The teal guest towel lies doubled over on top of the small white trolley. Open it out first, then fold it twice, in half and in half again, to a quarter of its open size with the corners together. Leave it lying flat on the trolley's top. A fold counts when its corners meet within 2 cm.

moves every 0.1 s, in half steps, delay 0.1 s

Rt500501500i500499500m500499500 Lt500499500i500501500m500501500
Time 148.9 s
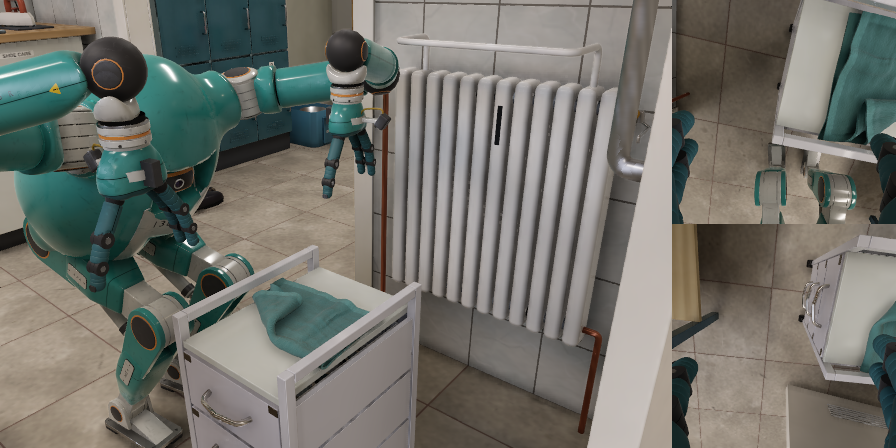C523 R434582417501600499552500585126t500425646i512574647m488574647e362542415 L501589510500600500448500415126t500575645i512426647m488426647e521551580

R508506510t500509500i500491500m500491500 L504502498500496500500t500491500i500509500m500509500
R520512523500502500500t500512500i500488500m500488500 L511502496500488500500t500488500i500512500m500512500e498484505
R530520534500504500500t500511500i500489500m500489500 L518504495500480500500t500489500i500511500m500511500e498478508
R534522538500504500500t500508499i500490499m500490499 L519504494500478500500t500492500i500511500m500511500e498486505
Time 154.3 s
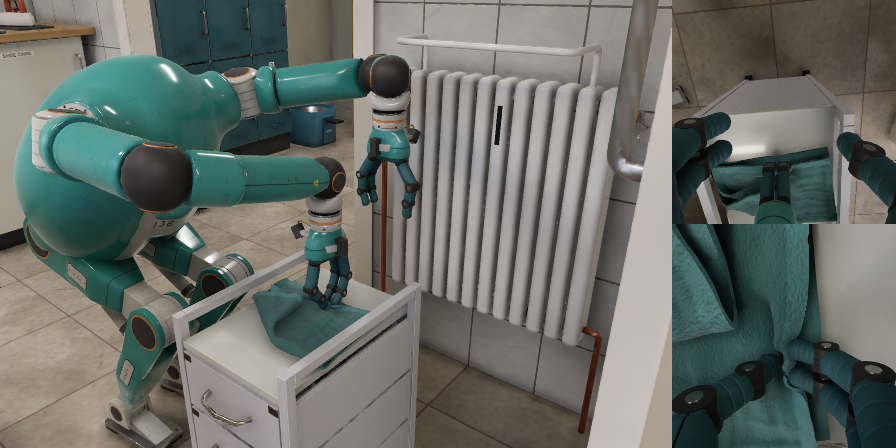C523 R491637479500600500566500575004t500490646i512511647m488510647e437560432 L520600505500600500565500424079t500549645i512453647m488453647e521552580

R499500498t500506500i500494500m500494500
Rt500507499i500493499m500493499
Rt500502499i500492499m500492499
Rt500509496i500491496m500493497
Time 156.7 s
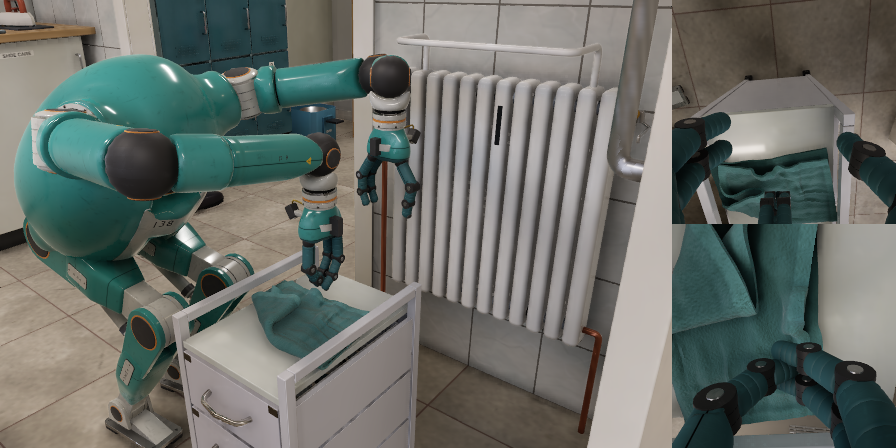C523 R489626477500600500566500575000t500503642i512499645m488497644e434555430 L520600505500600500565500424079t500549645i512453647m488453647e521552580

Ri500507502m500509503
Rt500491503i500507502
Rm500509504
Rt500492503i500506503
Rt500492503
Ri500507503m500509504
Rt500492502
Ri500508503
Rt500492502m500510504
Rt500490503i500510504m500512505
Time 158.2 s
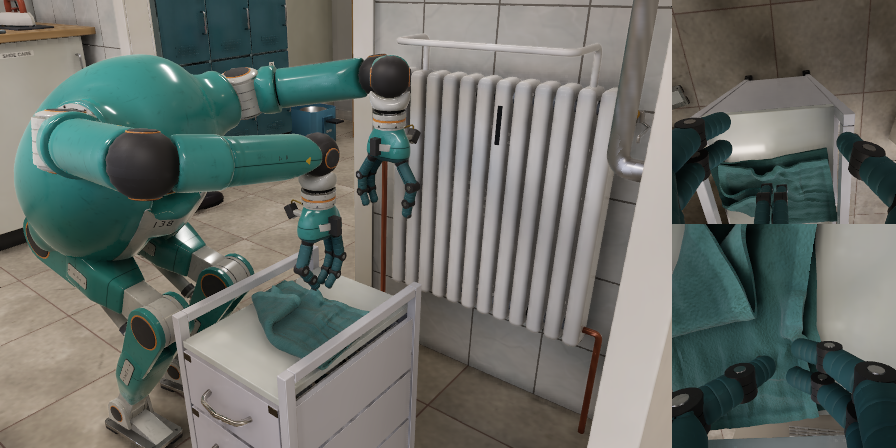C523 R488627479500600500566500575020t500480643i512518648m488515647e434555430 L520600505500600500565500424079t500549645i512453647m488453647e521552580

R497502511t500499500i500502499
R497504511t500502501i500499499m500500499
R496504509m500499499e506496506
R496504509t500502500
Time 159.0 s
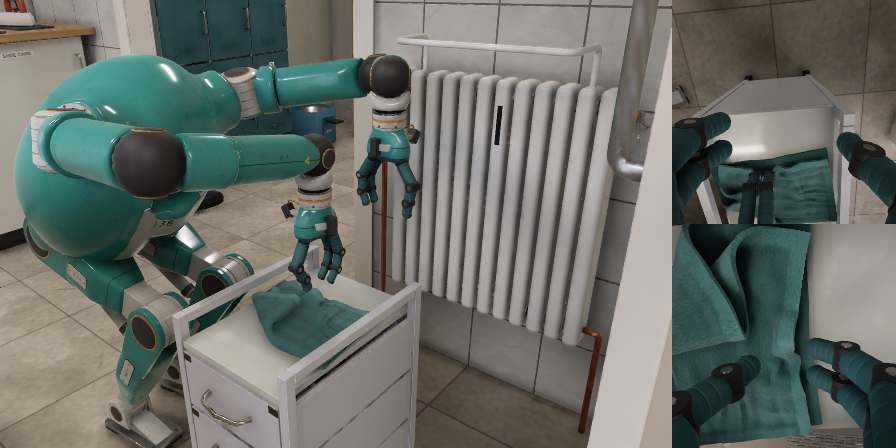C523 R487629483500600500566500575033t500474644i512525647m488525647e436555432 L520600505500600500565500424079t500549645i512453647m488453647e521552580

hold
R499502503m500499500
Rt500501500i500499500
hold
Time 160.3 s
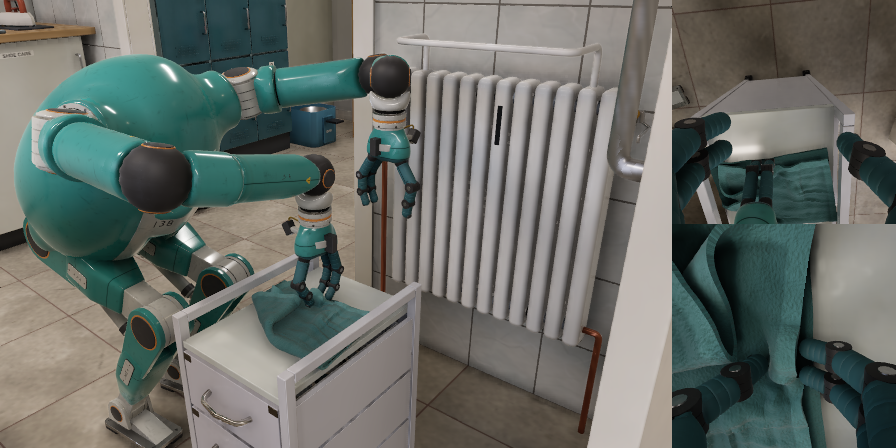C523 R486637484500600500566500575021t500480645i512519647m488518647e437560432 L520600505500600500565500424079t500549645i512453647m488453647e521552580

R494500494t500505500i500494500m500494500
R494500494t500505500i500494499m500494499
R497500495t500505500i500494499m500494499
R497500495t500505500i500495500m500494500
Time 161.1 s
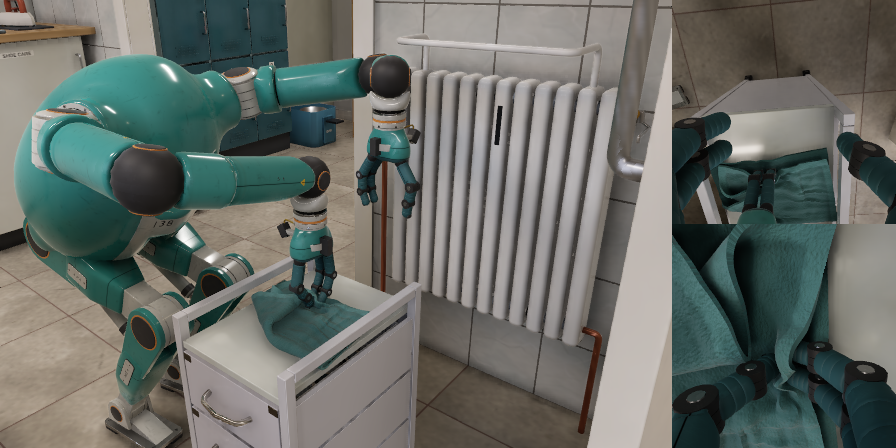C523 R484637481500600500566500575000t500490646i512507647m488508648e435560430 L520600505500600500565500424079t500549645i512453647m488453647e521552580

R499500498t500502499i500494500m500496499
Rt500514493i500490495m500487494
Rt500526486i500482490m500479489
Rt500534479i500476485m500473485
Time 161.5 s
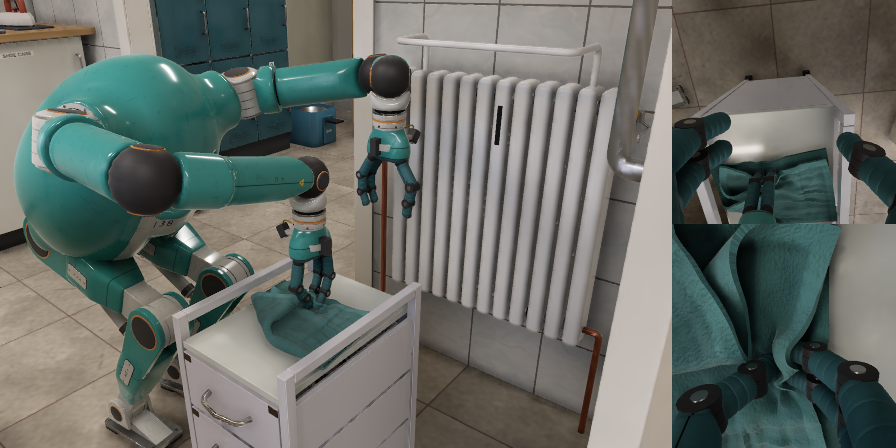C523 R484637481500600500566500575000t500491646i512504647m488506648e434560430 L520600505500600500565500424079t500549645i512453647m488453647e521552580

Rm500473485
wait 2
R495472491e489478492 L495504496500496500500
R488442482e479460486 L488508491500490500500
R485422476e469452481 L482510487500488500500
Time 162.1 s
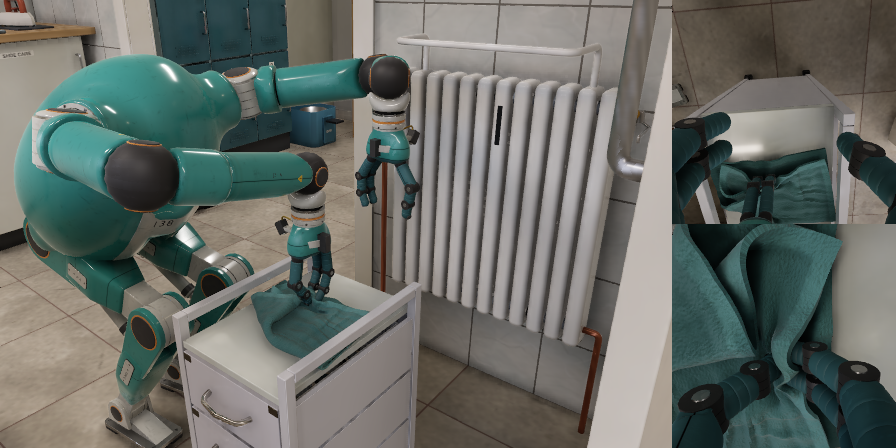C523 R483633480500600500566500575000t500492646i512504647m488506648e434558429 L519601504500600500567500426079t500549645i512453647m488453647e521552579

R481416474 L481512485500488500500
R481414469 L481514485500488500500
R478418469 L477516483500488500500
R477432467 L473518480500492500500
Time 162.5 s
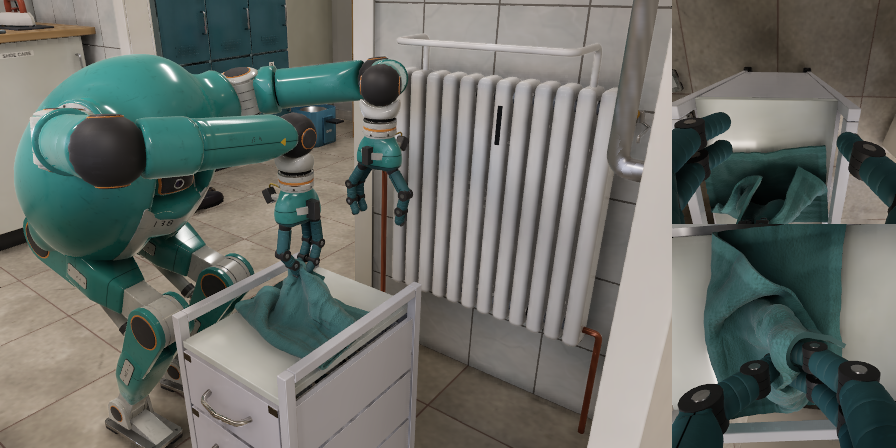C523 R479615474501600500566500575000t500492646i512504647m488506648e426549425 L515603501500600500573500432079t500549645i512453647m488453647e521553577

R474448462 L469520476500496500500
R469460455 L459526470
R465466448e443482479 L450534463
R461470446e441484480 L443538458
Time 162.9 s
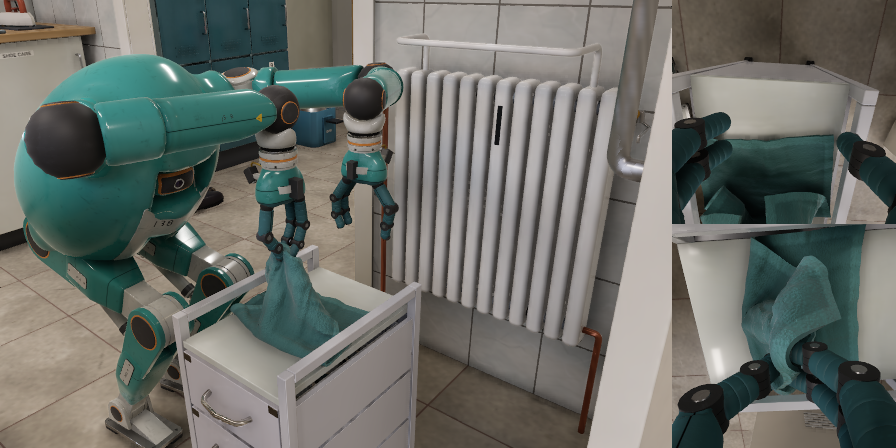C523 R473604465501600500566500575000t500492646i512504647m488506648e416544420 L507609496500600500575500434079t500549645i512453647m488453647e520556571

R460476444e439490481 L442538456
R463480449 L447534461
R471482459 L457528467
R483490477 L476516481
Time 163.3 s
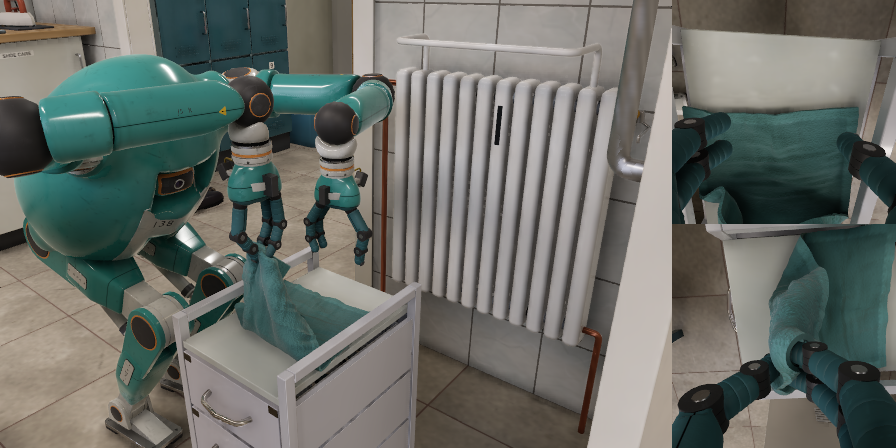C523 R465599453501600500566500575000t500492646i512504647m488506648e402541416 L495616487500600500575500434079t500549645i512453647m488453647e517560560

hold
L500500500
hold
hold
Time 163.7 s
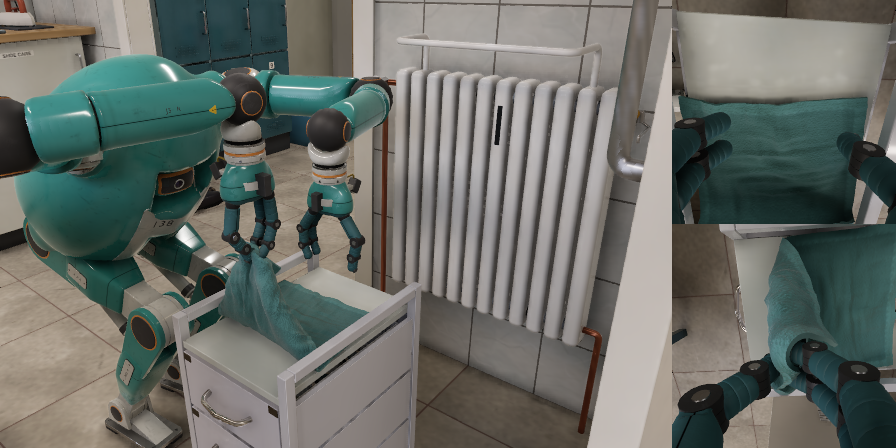C523 R463598452500600500566500575000t500492646i512504647m488506648e399541415 L493618485500600500575500434079t500549645i512453647m488453647e516561557

hold
hold
hold
hold
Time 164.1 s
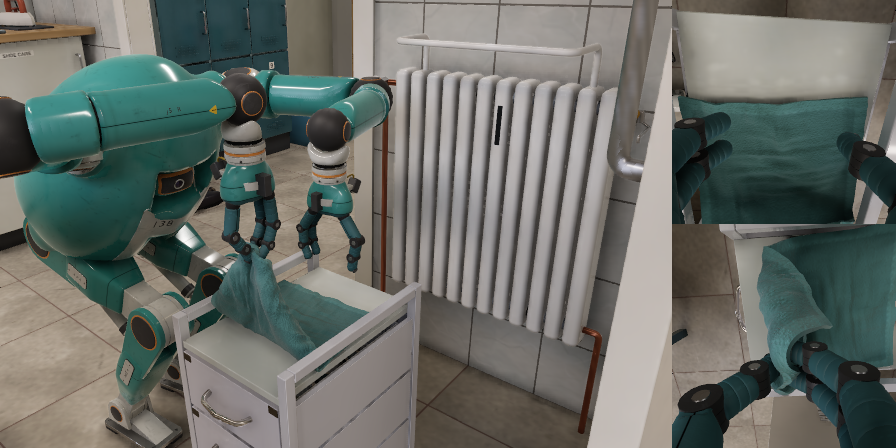C523 R463598452500600500566500575000t500492646i512504647m488506648e399541415 L492618485500600500575500434079t500549645i512453647m488453647e516561557

hold
hold
hold
hold
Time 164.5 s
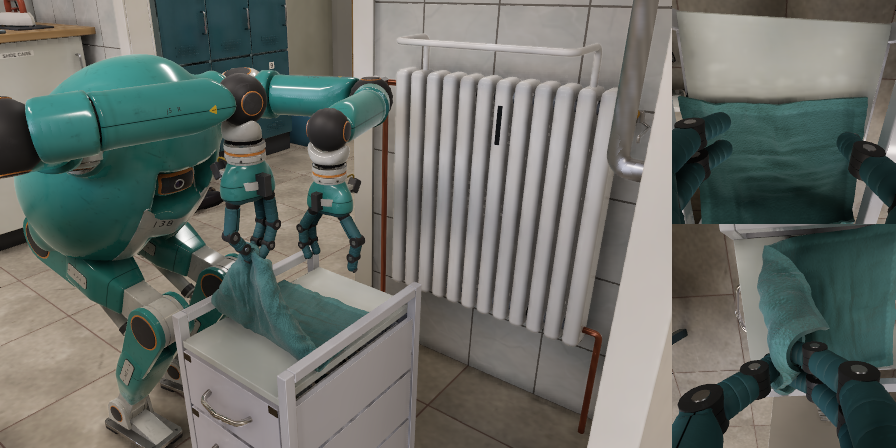C523 R463598452500600500566500575000t500492646i512504647m488506648e399541415 L493618485500600500575500434079t500549645i512453647m488453647e516561557

hold
hold
hold
hold
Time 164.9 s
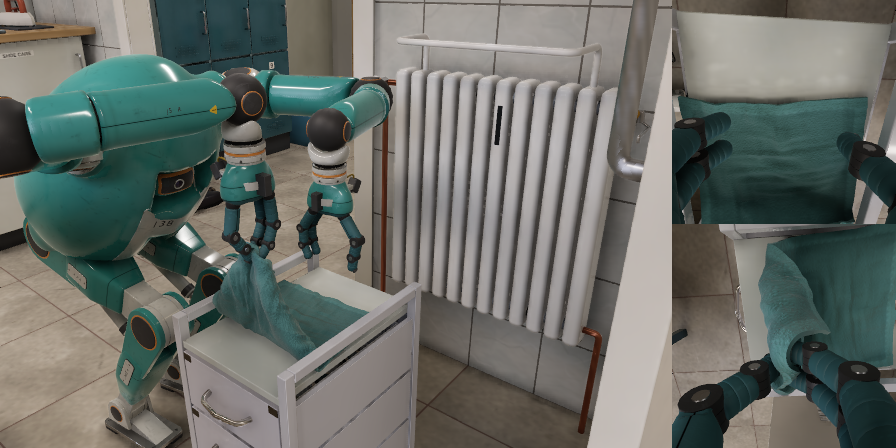C523 R463598452500600500566500575000t500492646i512504647m488506648e399541415 L493618485500600500575500434079t500549645i512453647m488453647e516561557

hold
hold
hold
hold
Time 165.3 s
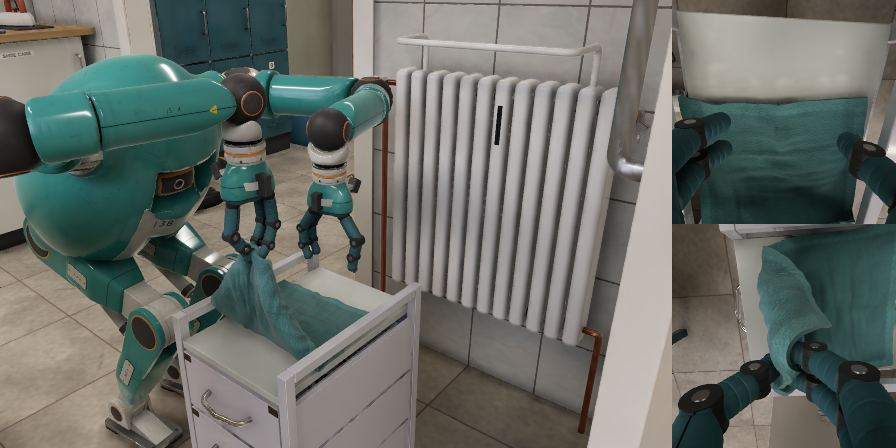C523 R463598452500600500566500575000t500492646i512504647m488506648e399541415 L493618485500600500575500434079t500549645i512453647m488453647e516561557

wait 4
R489504488 L484530491e494508485
R478510473 L467560481
R471514463 L463574479
R470516466 L468572483
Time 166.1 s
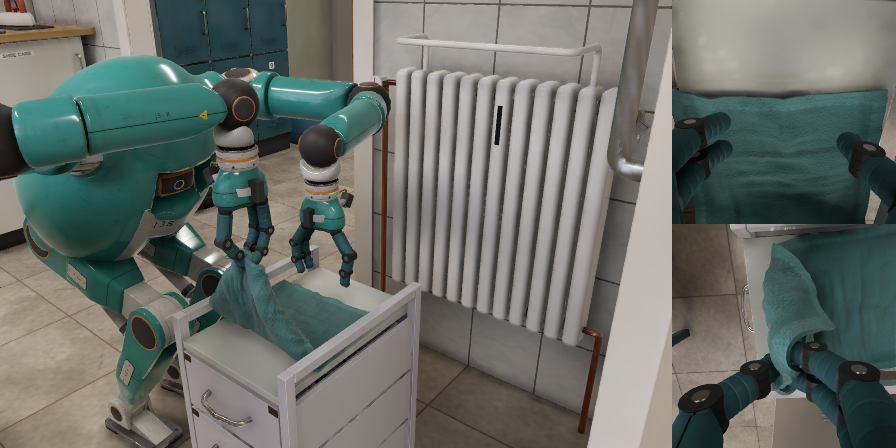C523 R460600448500600500566500575000t500492646i512504647m488506648e396542414 L488626483500600500575500434079t500549645i512453647m488453647e514563554

R472520470 L481558490
R477524471 L494542497
R480524477501500502500 L500530500
R483520482 L500524500
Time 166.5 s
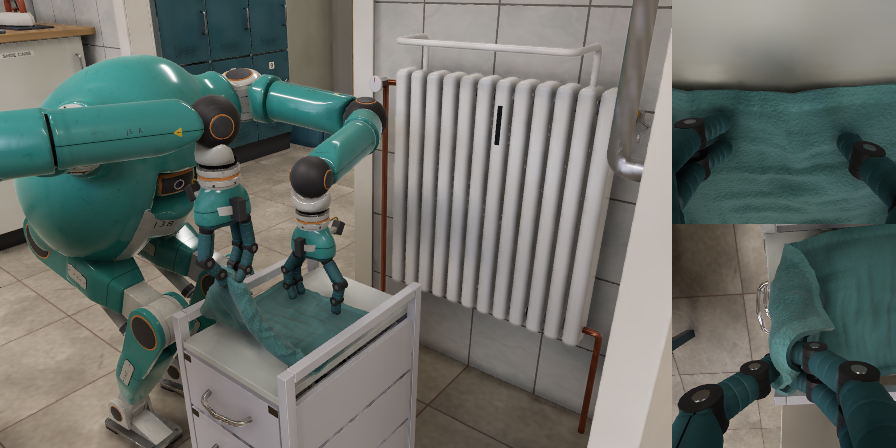C523 R454604441500600500566500575000t500492646i512504647m488506648e387544413 L485638481500600500575500434079t500549645i512453647m488453647e512571551

R492512489 L500512500
hold
hold
R500500500 L498510501
hold
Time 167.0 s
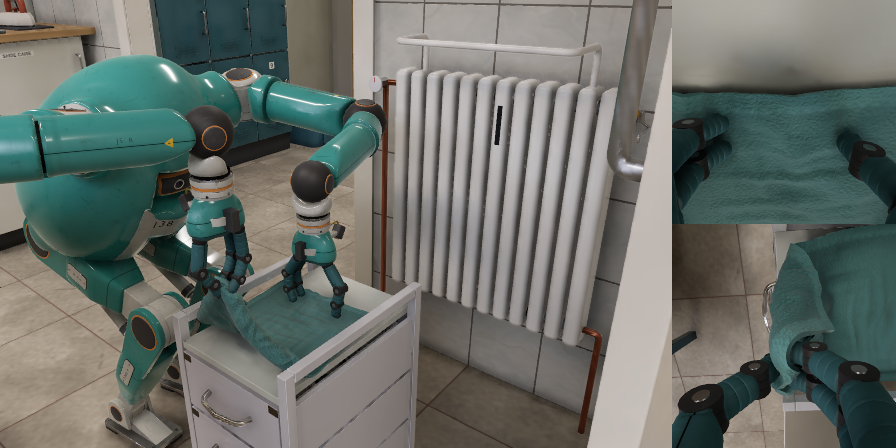C523 R453606440500600500566500575000t500492646i512504647m488506648e384545412 L485639481499600500575500434080t500549645i512452647m488452647e512572551

R498504496
R484522479492500507500 L494508494
R468542463486500512500e493504499 L488506486
R460558451481500515500e490506499 L485506481
R457562446479500516500 L487504480
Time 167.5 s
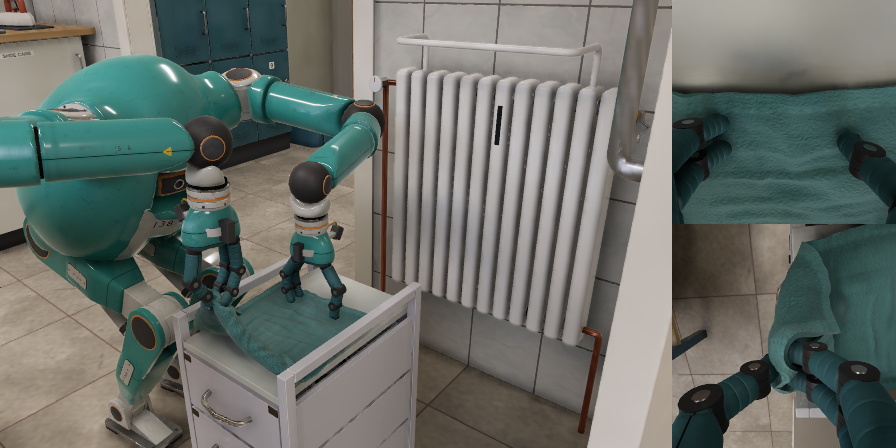C523 R449611435495600495566507575000t500492646i512504647m488506648e383546412 L483639480499600500575501434080t500549645i512452647m488452647e511572549

R458564448480500518500 L485504476
R461564453480500518500 L483504473
R463564457480500518500 L480504472m500500499
R466562459481500515500t500531480i500477487m500474486 L480504472t500501501
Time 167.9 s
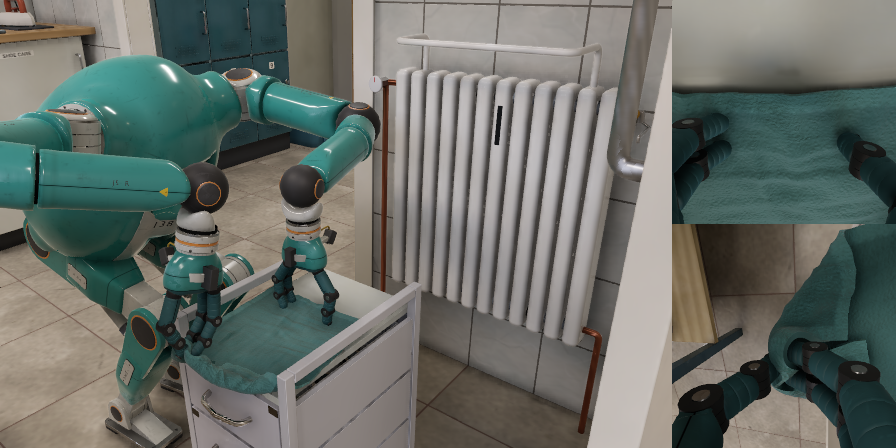C523 R439625424482596480563527573000t500492646i512504647m488506648e383549411 L480639475500600500575500434080t500549645i512452647m488452647e508572544

R477548470485500510500t500521487i500487492m500484491 L486504478
R485530481490500508500t500499496i500507498m500504497 L490504485i500501500
R492514490t500483499i500520500m500518499
Rt500480500i500523501m500520500 Lt500499500m500500501
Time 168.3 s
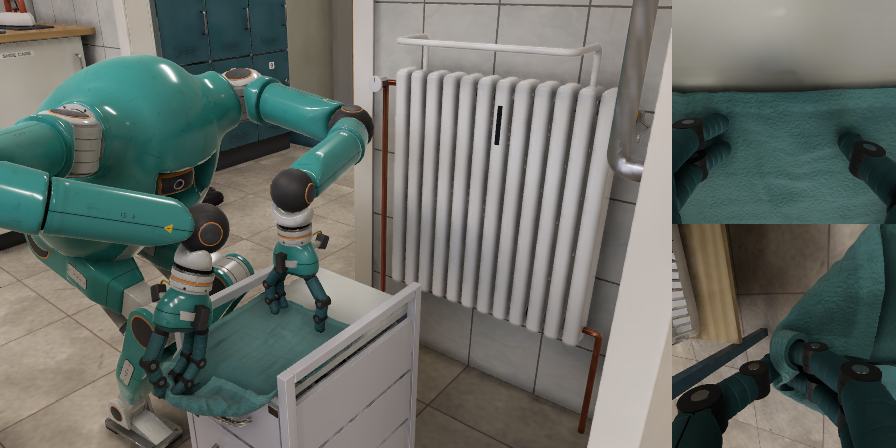C523 R433635417474592470560540569000t500492645i512504646m488507646e385553411 L477639470500600500575500434081t500550646i512452647m488452646e504572540

Rt500482501i500518501m500517501
Rt500493500i500508500m500507500
Rt500499500i500502500
hold
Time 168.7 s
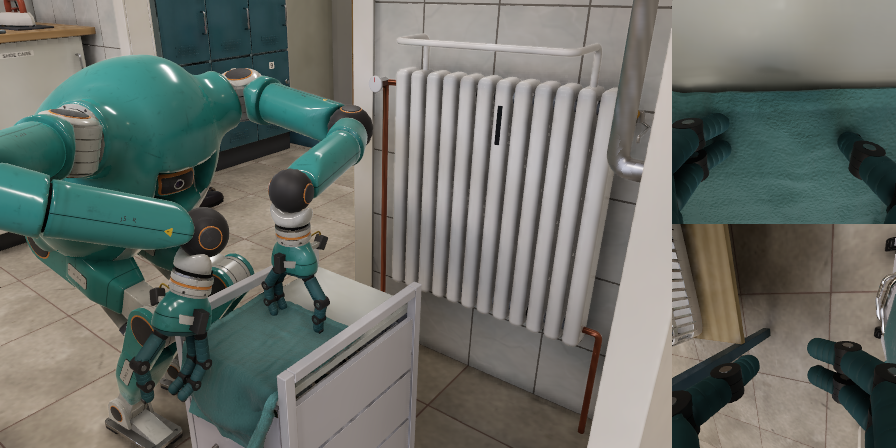C523 R433636417473591469560541569037t500472645i512526646m488526646e385554411 L477638470500600500575500434081t500550646i512452646m488452647e504572540

Ri500499500
Lt500499499
hold
hold
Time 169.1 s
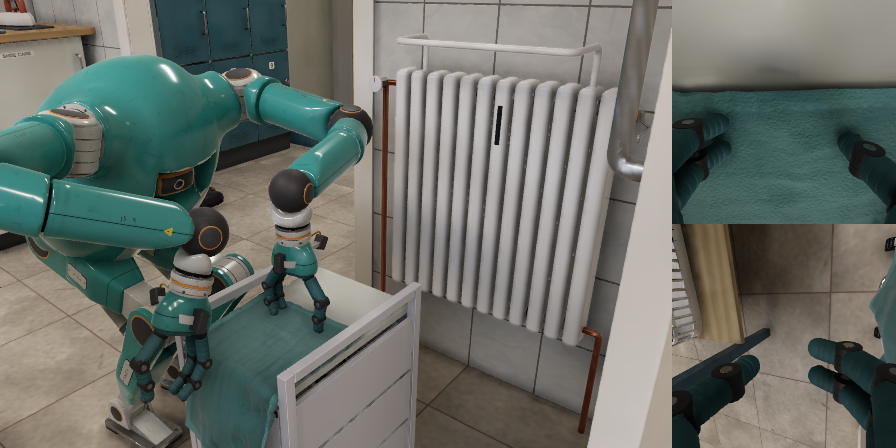C523 R433636417473591469560540569036t500473645i512526646m488526646e385554411 L477638470500600500575500434081t500550646i512452646m488452647e504572540

Lt500499500
hold
hold
hold
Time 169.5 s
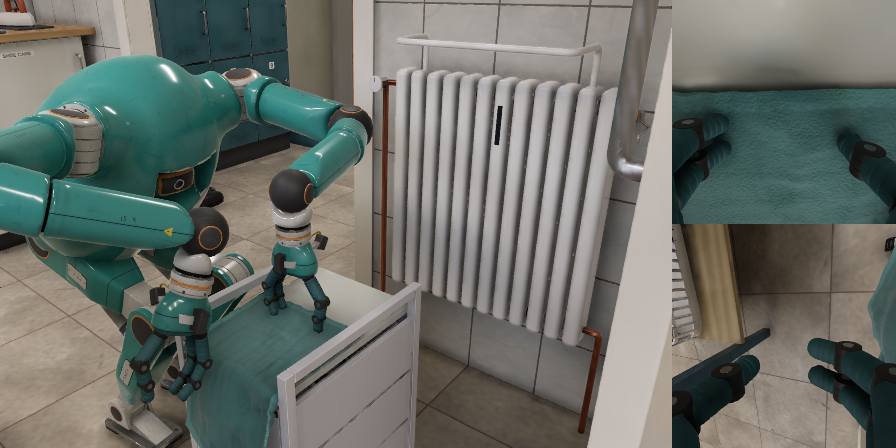C523 R433636417473591469560540569036t500473645i512526646m488526646e385554411 L477639470500600500575500434080t500549645i512452646m488452647e504572540

hold
hold
hold
hold
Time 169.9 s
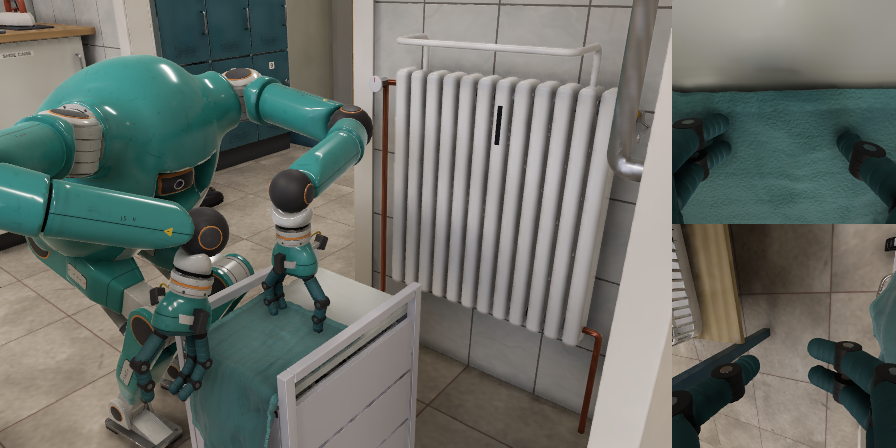C523 R433636417473591469560540569035t500473645i512526646m488526646e385554411 L477639470500600500575500434080t500549645i512452646m488452647e504573540

Lt500500501i500501501
hold
hold
hold
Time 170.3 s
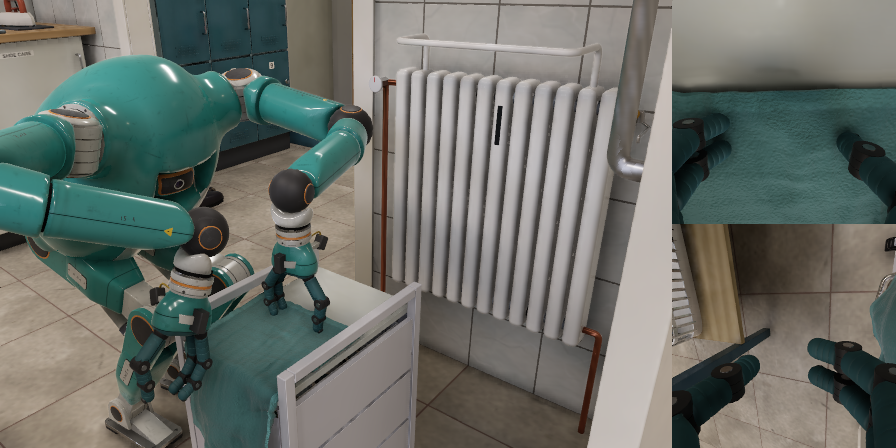C523 R433636417473591469560540569035t500473645i512526646m488526646e385554411 L477638470500600500575500434080t500549646i512452647m488452647e504572540

hold
hold
hold
hold
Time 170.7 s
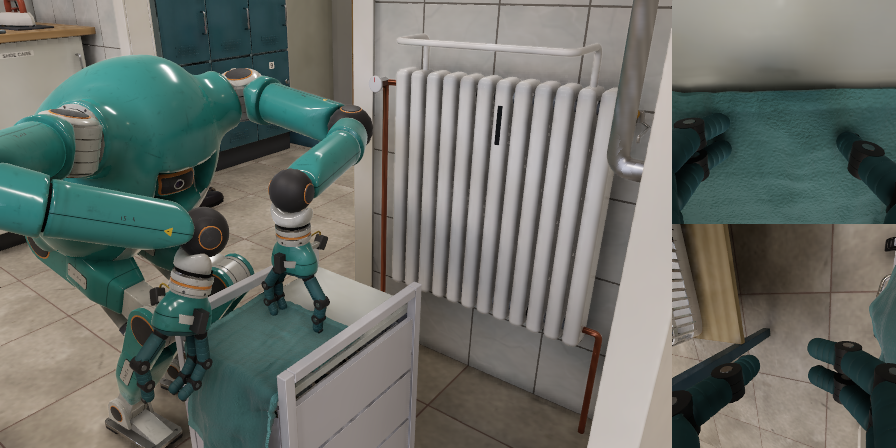C523 R433636417473591469560540569035t500473645i512526646m488526646e385554411 L477638470500600500575500434080t500549646i512452647m488452647e504572540

Li500501500
hold
Lt500500499
hold
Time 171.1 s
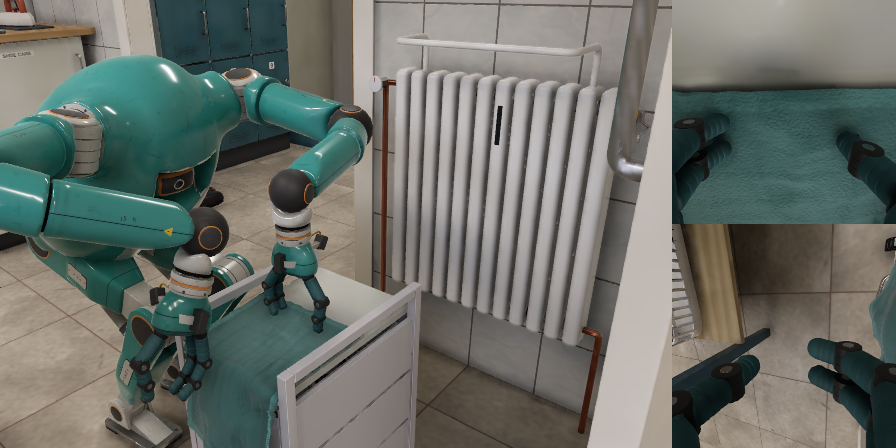C523 R433636417473591469560540569035t500473645i512526646m488526646e385554411 L477638470500600500575500434080t500549646i512452647m488452647e504572540

hold
hold
L500504500
hold
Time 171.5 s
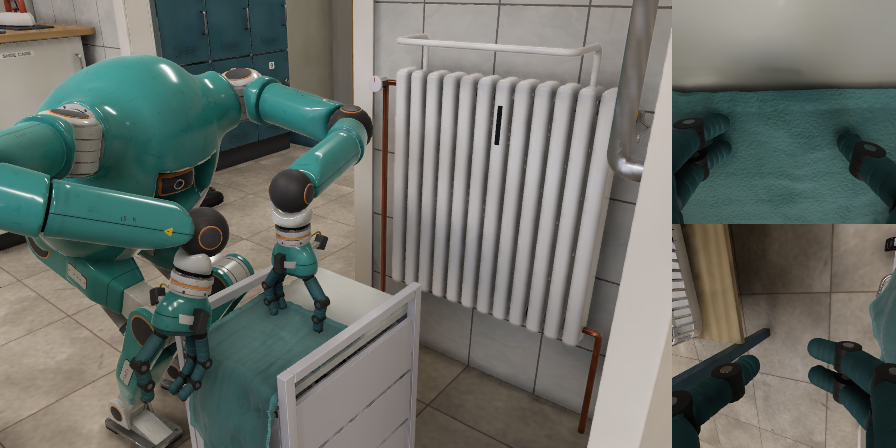C523 R433636417473591469560540569035t500473645i512526646m488526646e385554411 L477639470500600500575500434080t500549645i512452647m488452647e504572540

hold
Li500500499
Lt500500501
hold
Li500500501
hold
R500500500500498500500 L502504504
R502492504503490501500 L511504512t500501500
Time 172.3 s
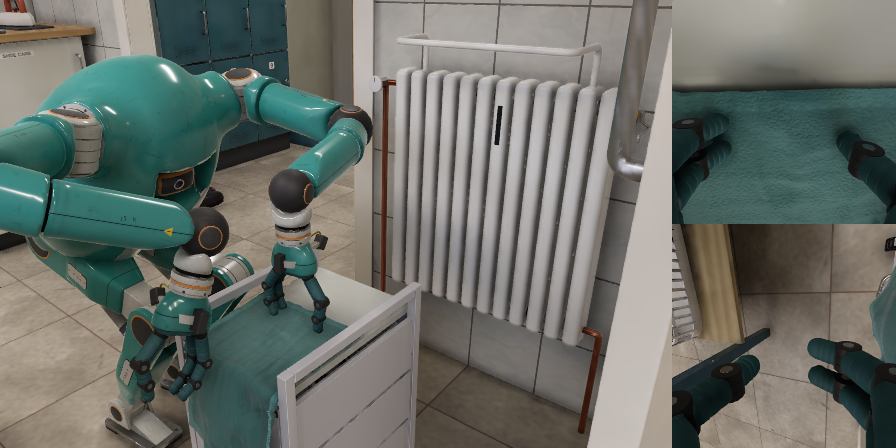C523 R433636417473591469560540569035t500473645i512526646m488526646e385554411 L477638470500600500575500434080t500549646i512452646m488452647e504572540

R507482508505482502500 L522504524
R508474511507476501500 L531504536
R508472511507474501500 L535504540
R508472511510472501500 L538504541
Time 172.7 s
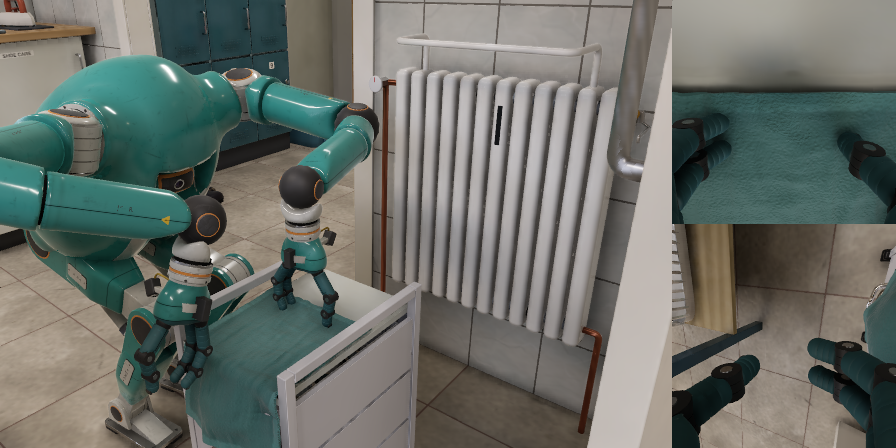C523 R434631419478593470549538578035t500473645i512525646m488526646e383552411 L481638475500600499575500434081t500550646i512452647m488452647e508572544

R511472512510470501500 L539504542
R512474514509470500500 L538504541
R513476516509470500500 L537504539m500501500
R513480516510470501500e500484504 L538504541t500500499i500501500
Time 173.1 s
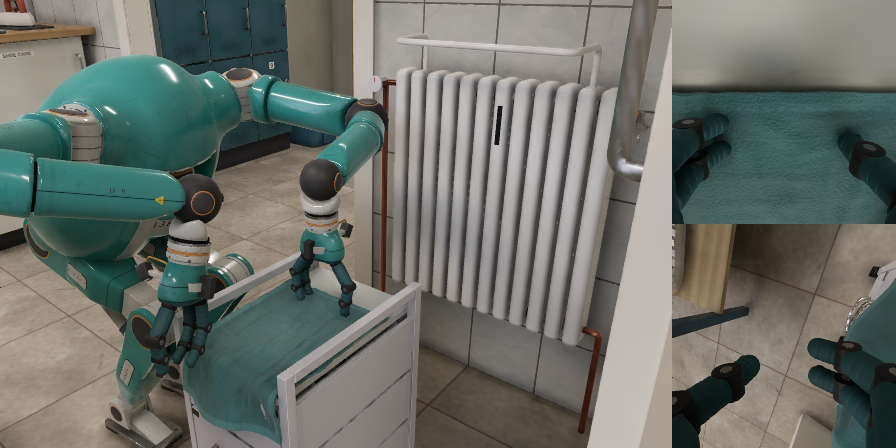C523 R437626422484595472530532590035t500473645i512525646m488526646e381550411 L489638483500600499575500434081t500550646i512452647m488452647e513572553

R514482517510472501500e501488502 L540504544
R517482518509472500500e501494502 L540504544t500499500
R517484518508470502500 L539504542
R518484520508470502500 L534504538
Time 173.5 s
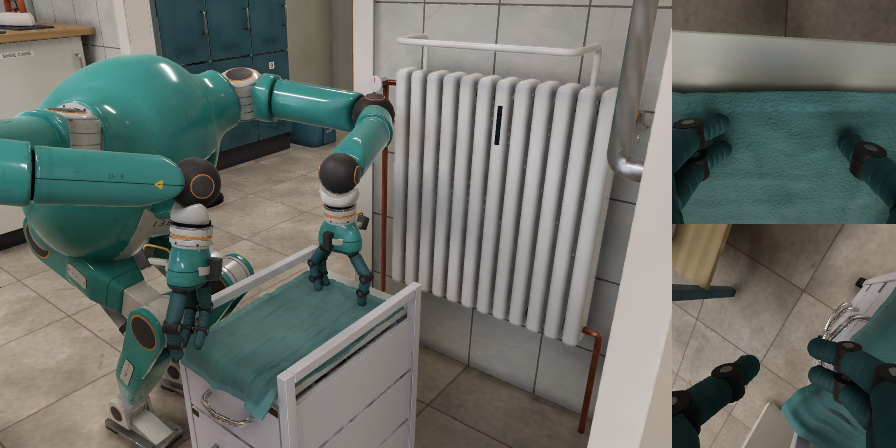C523 R440622425489596475509526596035t500473645i512525646m488526646e381548412 L498639491500600500575500434080t500549645i512452646m488452647e517571563

R518484520509472500500 L530504534
R515484519509472500500 L521502522
R514484517510470501500 L512500514
R516484516510470501500 L507486508e503484505
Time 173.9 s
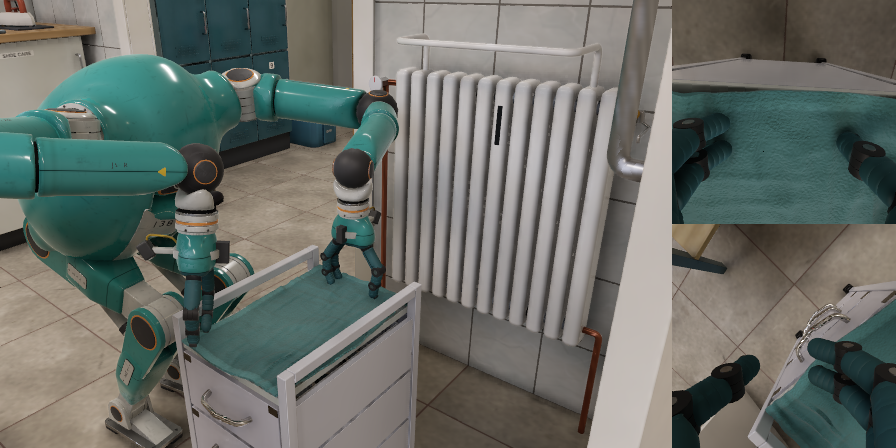C523 R444618430494598479487520597035t500473645i512525646m488526646e382547412 L503638497499600500575500434079t500549645i512452646m488452647e520571570

R516484516510470501500 L502470504t500497500i500505500m500504500
R514490517509470500500 L500462500t500489500i500512500m500512500
R513496516509470500500 L500462500i500512500m500512500
R512500514510468501500 L500462500t500491500i500512500m500512500
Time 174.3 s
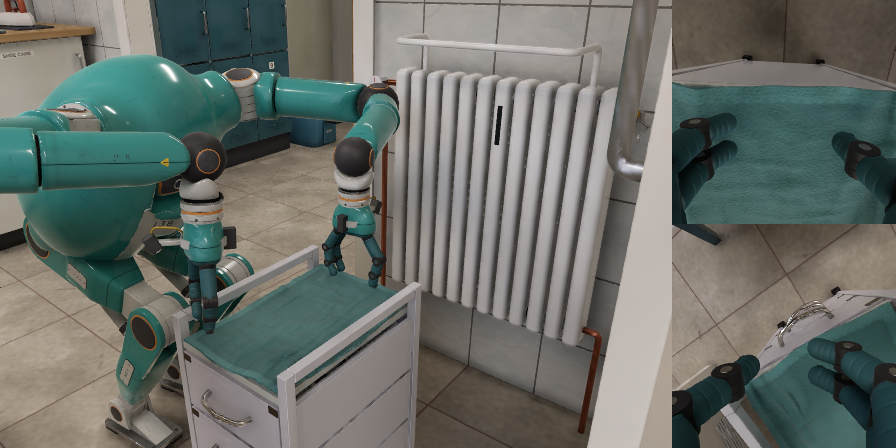C523 R447615434498599485465513593035t500473645i512525646m488526646e382547412 L503632498500600500575500434066t500543646i512460647m488459647e520567571

R512500514512466500500 L499462498t500489500i500512500m500512500
R512500514512466500500e504492503 L499462498t500488500i500510500m500510500
R511500512510468501500e505492502 L499462498t500495500i500505500m500505500
R511500512510468501500e504498500 L499464498t500495500i500503500m500503500
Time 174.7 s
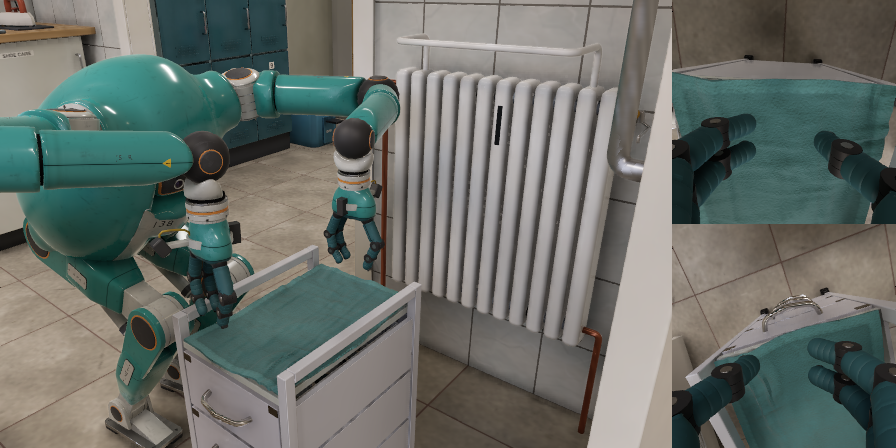C523 R450615437500600493443506582035t500473645i512525646m488526646e383546412 L503624498500600500575500434040t500530646i512472647m488472647e521563571

R510502510510470501500e504504498 L500466500t500489497i500509498m500509498
R509500509509474500500 L500472500t500497500i500501500m500502500
R507500508506480499500 L499478498
R505500504503488501500 L499486498t500504501i500497501
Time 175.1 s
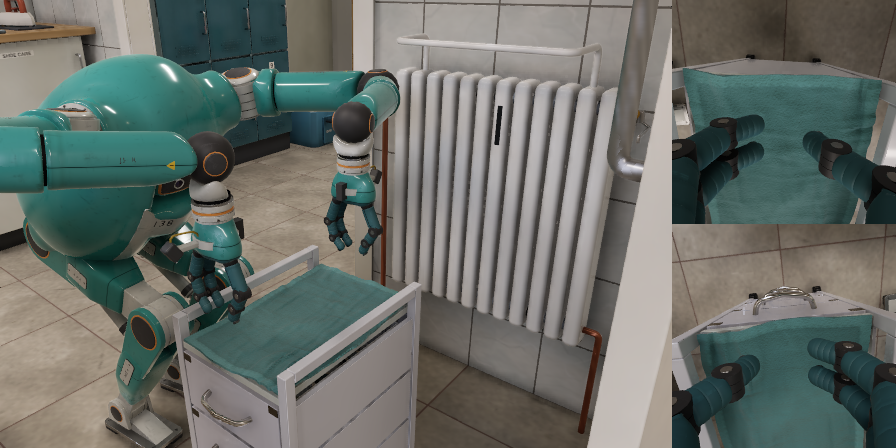C523 R452615439500600499427501568035t500473645i512525646m488526646e384546412 L503617497500600500575500434030t500524645i512477646m488477646e520559571

hold
R500500500500500500500 Lm500499500
hold
R500506500 L501506502
